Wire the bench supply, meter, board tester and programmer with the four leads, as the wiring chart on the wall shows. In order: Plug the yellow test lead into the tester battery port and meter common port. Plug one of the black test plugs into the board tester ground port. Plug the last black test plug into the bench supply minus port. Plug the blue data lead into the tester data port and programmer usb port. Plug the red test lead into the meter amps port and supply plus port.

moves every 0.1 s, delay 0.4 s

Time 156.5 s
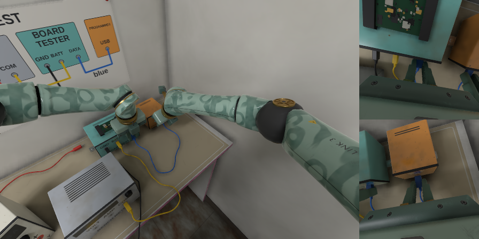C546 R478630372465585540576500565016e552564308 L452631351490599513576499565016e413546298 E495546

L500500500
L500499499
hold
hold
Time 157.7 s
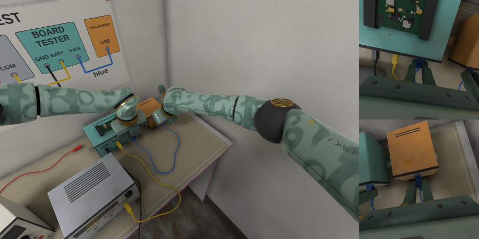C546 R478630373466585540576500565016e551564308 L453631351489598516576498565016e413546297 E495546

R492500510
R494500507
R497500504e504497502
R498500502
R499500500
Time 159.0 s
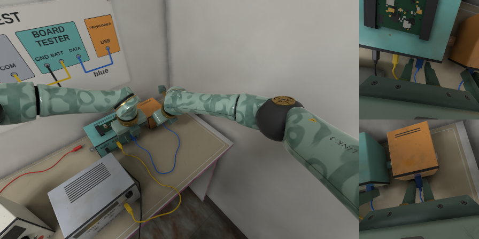C546 R478630372465585540576500565029e552563308 L453631350489598516576498564030e413545297 E495546

R509481490 L500478500
R511470487 L498466501500499500500
R511463487 L495460501501497501500
R507459492 L490459503502494501500
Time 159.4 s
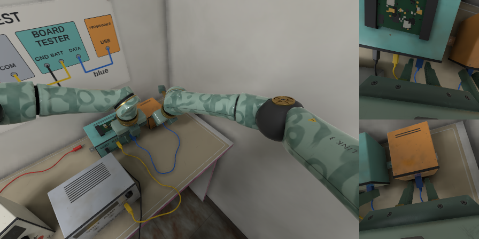C546 R479629371465584541576500565030e554562308 L453629350489598516576498564030e413544296 E495546

R503459496 L486461504503493501500
R500462499500500500500 L486466505503493500500
R500468500 L487472504503493500500
R500475500 L491478503502494501500
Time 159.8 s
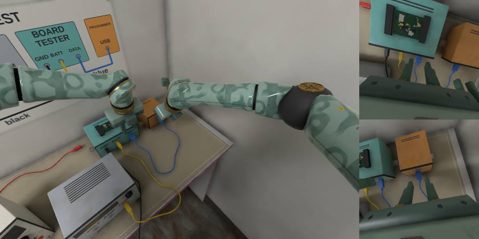C546 R483617367465584541576500565030e562556310 L452616351488598517575498567030e410537296 E495546

R500482499e501487501 L493484503501496501500
R500490500 L496491502
R500496500
L500499499501500500500
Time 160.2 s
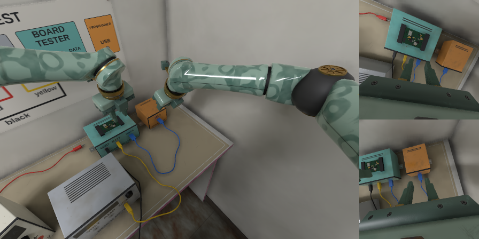C546 R483602367465584541576500565030e566547311 L446602353486597520567495574030e406528293 E495546

hold
hold
B500500501
B499504507
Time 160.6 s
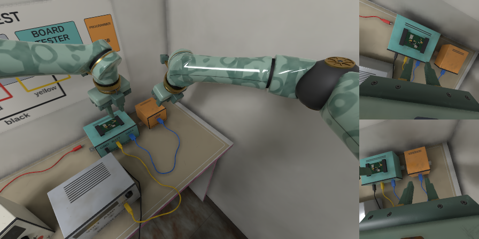C546 R483598367465584541576500565030e566544311 L445599353485597520565495575030e406526292 E495546

B497510518
B495517532
B493523545
B490529556
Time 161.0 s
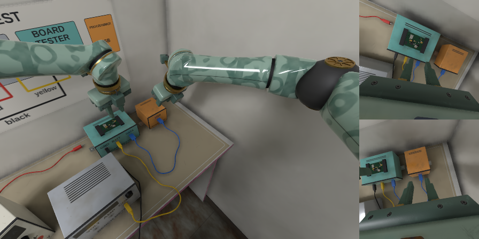C546 R483598367465584541576500565030e566544311 L444599353485597520565494575030e405526292 E495546

B488534564
L500499499500500500500 B487537571
B487539575
B486540577
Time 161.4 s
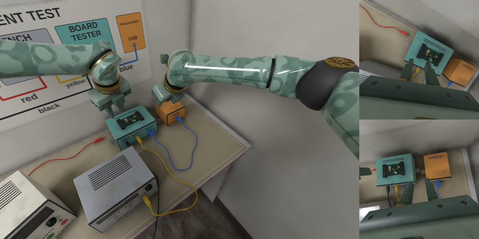C546 R483598367465584541576500565030e570544310 L444599353485597520565494576030e408526294 E495546

B486539576
B487538573
B488535567
B490531559
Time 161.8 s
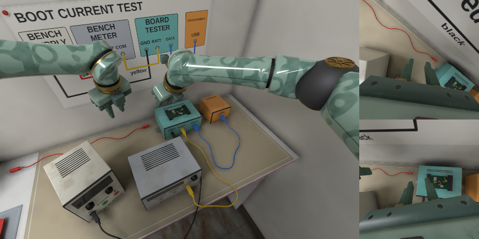C546 R483598367465584541576500565030e566544311 L445599353485597520565495576030e406526292 E495546

B492525549
L502499499 B494519537
B496513524
B498506511
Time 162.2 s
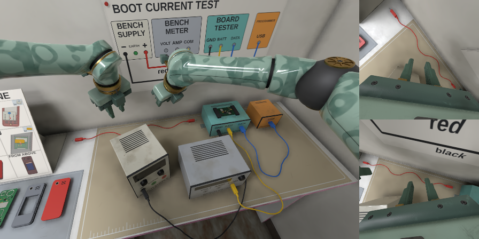C546 R483598367465584541576500565030e571544310 L445599353485597520565494575030e410526295 E495546

hold
R502500500
hold
hold
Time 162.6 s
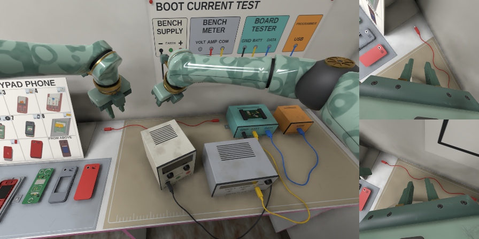C546 R483598367465584541576500565030e567544311 L445599353485597520565494575030e407526293 E495546

hold
hold
hold
R506501500500505500500 L498501500501499500503
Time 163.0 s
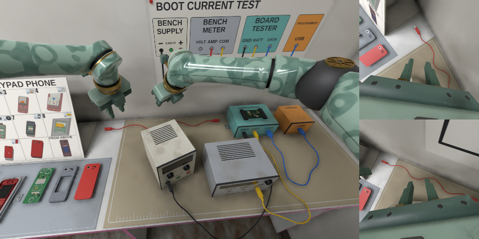C546 R483598367465584541576500565030e566544311 L445599353485597520565495576030e406526292 E495546

R512503501499510500500 L495503501501498500500
R518505503498515501500 L494504501501497501500
R522506503498518501500 L493505502502496501500
R523507503498519501500 L492506502502495501500
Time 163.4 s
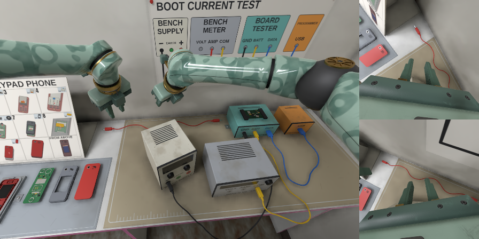C546 R483598367465584541577500564030e566544311 L445599353485597520565494576030e406526292 E495546

R523507502498519501503 L490507502502495500500
R523507502498520501500 L489508503502494500500
R523506502498520501500 L489508503503494501500
R523506502498520502500 L489508503503494502500
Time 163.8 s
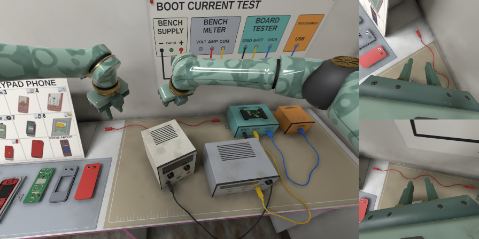C546 R491601368474585546589503545030e569543311 L442601354483596522561493579033e405527292 E495546

R524506502498519502500 L489508503503493501503
R523507502499519502500 L489508503503493501500
R523507502499519502500e505497499 L488508504503494501500
R523507502499520502500 L488508504502494502500
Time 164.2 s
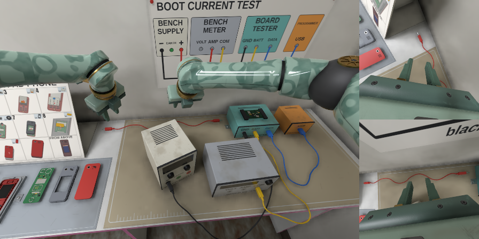C546 R501604369486586549598506517033e572543310 L437605356480595523555491583033e404529292 E495546

R524506502499520502503 L488508503502494502500
R523507501499519502500 L489508503503494501500
R523507501499519502500 L489508503503493501500
R523506502500520502500 L489507502502494502500
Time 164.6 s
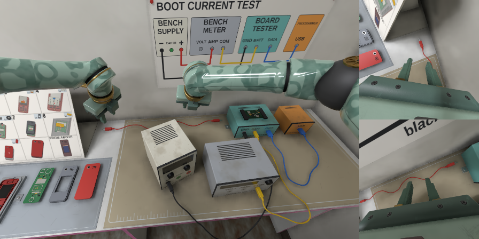C546 R512608370499587549598510485033e575542310 L432609358476594525545488588036e403532292 E495546

R523506502500520503500 L490507502502494502500
R523507501500519503500 L491507502502495501500
R523507501500519502500 L491506502502495501503
R523507501500519502500 L491505502502495501500
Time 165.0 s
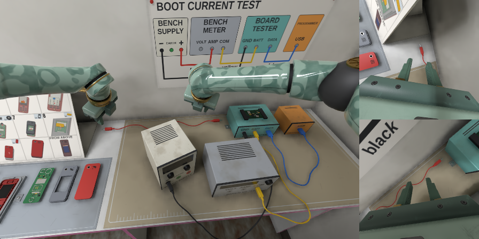C546 R521610371508588547591512461036e576543309 L427612359472593525538486592036e403534292 E495546

R522506501500519503503 L493505502502496501500
R523506501501519502500 L494505501501497501500
R522506500501519502500 L494504501501497501503
R520506500501517502500e501498500 L494503501501497501503
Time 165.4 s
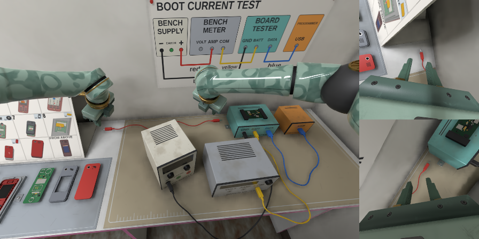C546 R530614372518589543576516436036e578544309 L423615360468591525531484594036e403536292 E495546

R517505500501514502500e501499500 L496502501501497501500
R513503501501511501500 L497502501501498501500
R510503500501508501500 L497502500501498501500
L498501500
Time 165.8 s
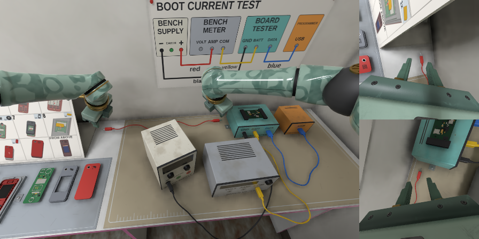C546 R540617372525589537554519418039e580545308 L420618361466591525526483595039e403538292 E495546

R501500499500502500500
R500499499
hold
hold
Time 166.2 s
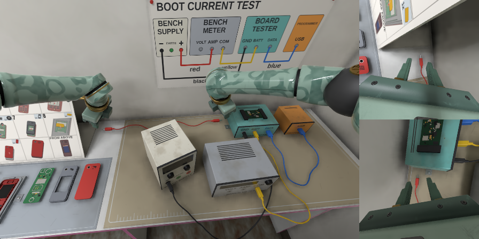C546 R545619373529589535541521411039e580545308 L419619362464590525523482596039e404539293 E495546

hold
R497508505500499500497 L501508505500500500497
R494518511500499500493 L502518510500500499493
R492526515500500500500 L504527515
R492528516 L504530515
R494527511 L503528510
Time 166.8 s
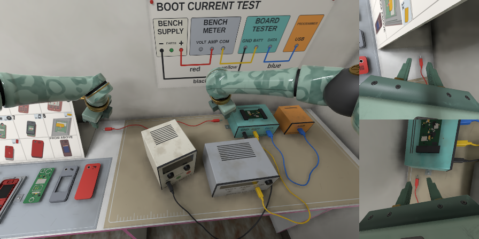C546 R545619373529589534540521411039e580545308 L419619362464590525523482596039e404539293 E495546

R496524506 L502524505
R498519502 L501518502
R499514500 L500513500
R500507500 L501507500
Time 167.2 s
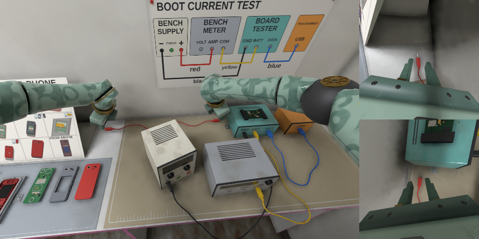C546 R542628379530589534540520411032e571553309 L420629367464590525523483596032e411548296 E495546

R500502499
hold
hold
hold
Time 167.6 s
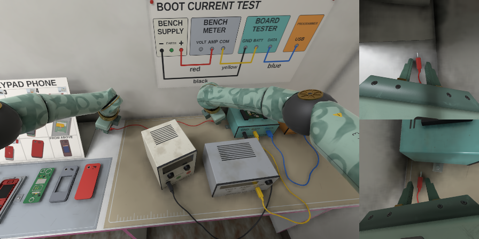C546 R541637380529589534540521411032e566560309 L421638369464590525523483596032e415555296 E495546

R500501499500500500469 L500501500500500500468
hold
hold
L500501499
hold
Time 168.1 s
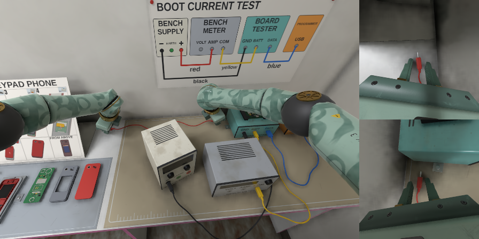C546 R541637381530589534541521411032e566560309 L421638369464590525523483596032e416555297 E495546

hold
R500486500 L500491499
R500470500 L500481499
R500455498e515470504 L500468499
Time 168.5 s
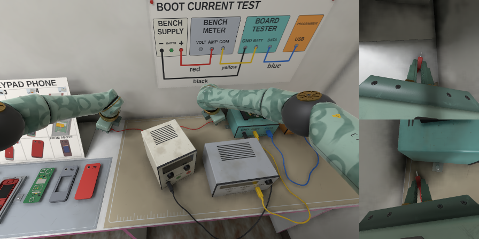C546 R541638380529589534541521411011e566560309 L421638369464590525523482596011e416555297 E495546

R500448496e516466503 L500463497
R500444495e516464500 L500459497
R500443494 L501458497
R500442494 L501457496
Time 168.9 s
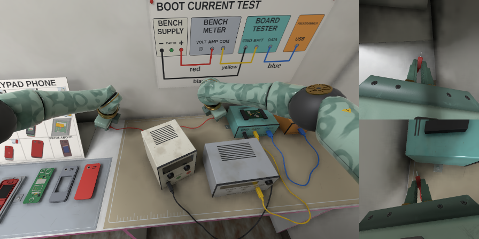C546 R541627380529589535541521411011e570553309 L421631369464590525523482596011e413550296 E495546

R500442494 L501457495
R499443494 L500457495
R499444493 L500458496
R499448489499497500500 L501458496
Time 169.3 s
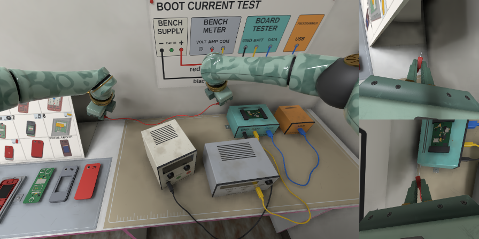C546 R541606378529589535541521411011e575542310 L421615368464590525523482596011e409540295 E495546

R499455484499492500500 L501457495
R499470478498487499500 L501457495
R497484474497483499500 L503458495500501500500
R497492472497481498500 L508462490499502500500
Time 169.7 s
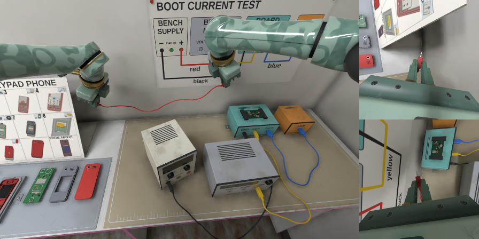C546 R541580374529589535543521412011e579526307 L421595366464590525523482596011e406526292 E495546

R497494472497481498500 L515468484498504500500
R498493472497481498500 L523477478497507501500
R497493471497480498500 L528485474497509501500
R497493471497480498500 L530489472497510501500
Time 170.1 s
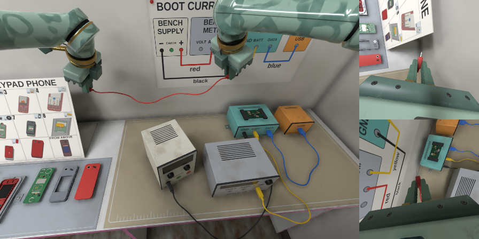C546 R540571366523590538559518422011e586521304 L422579364465590526524482595011e405518290 E495546

R497493472498481498500 L530489472497510501500
R497493472498481498500 L530489472496509501500
R497493471498481498500 L531490472496509501500
R498493471498481498500 L529491473497509501500
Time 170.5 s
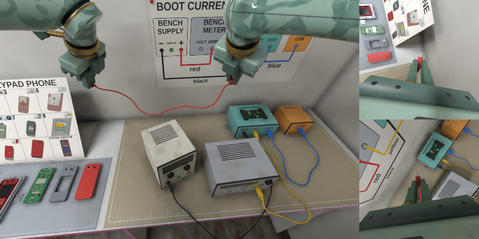C546 R539568354515590541580514441011e595520300 L432571354466590526535486593011e405509286 E495546

R498493472499482497500 L527490476498508501500
R498494475499484497500 L522492479497507501500
R498494479499486498500 L519493482497506501500
R498496484499489499500 L515495486498505501500
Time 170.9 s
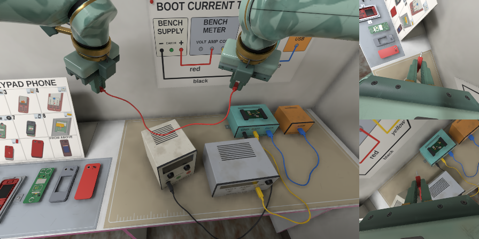C546 R538565342506591542593510466011e602520295 L445566342468591527548491587011e407504284 E495546

R499497488499492499500 L511496490499503500500
R499498493499495499500 L506498494500502500500
hold
R500500500500500500500
